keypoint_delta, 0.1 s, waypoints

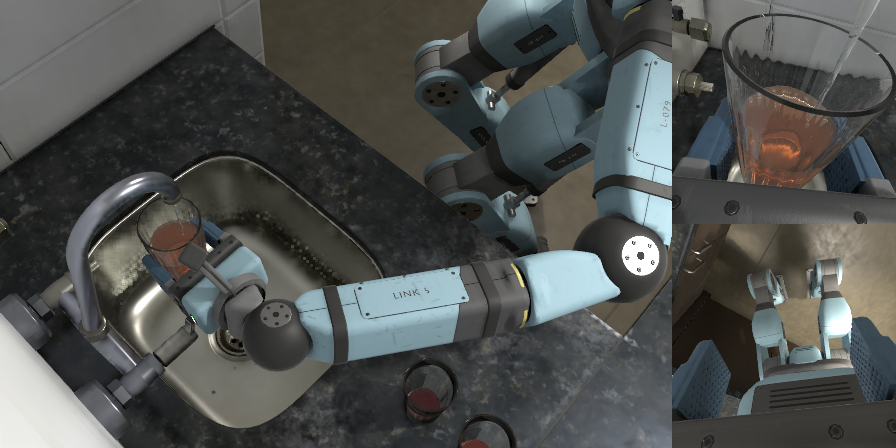R 42 538 1042, 0 100 0, -3 0 100, 94. L -170 771 417, -71 17 69, 69 -3 72, 63. Camera 974, 2 86 51, 100 -2 0

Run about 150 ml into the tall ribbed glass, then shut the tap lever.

R499501497500499500500499500 L491500495496500494508500510
